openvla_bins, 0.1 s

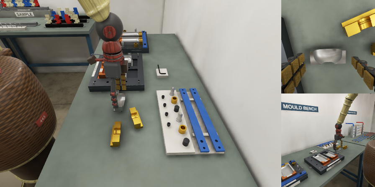R -93 10 627, 0 75 66, -9 66 -74, 104. Camera 481, -1 -74 -67

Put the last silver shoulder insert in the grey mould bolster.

128 133 131 128 128 128 123
